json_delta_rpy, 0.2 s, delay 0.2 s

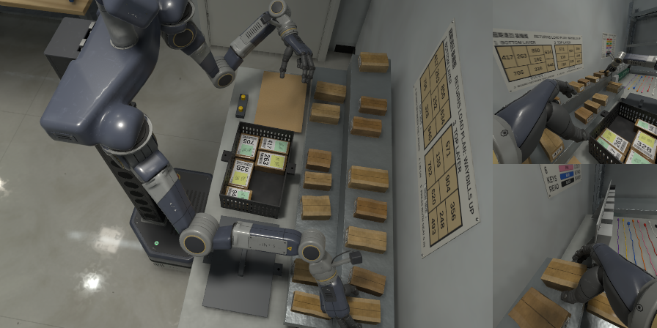R 717 -449 208, 65 3 -76, 5 -100 0, 72, tips 15 3 125, 24 90 126, 7 91 126, -10 40 66, -22 39 60. L 456 241 312, 0 -71 -71, -80 42 -42, 83, tips 15 2 124, 24 -95 126, 6 -96 126, -10 -40 66, -21 -39 60. Base. Camera 448 -649 1312, -8 47 -88, 98 18 0

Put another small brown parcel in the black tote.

{"right": {"position": {"x": -0.1, "y": 0.2, "z": 0.8}}}
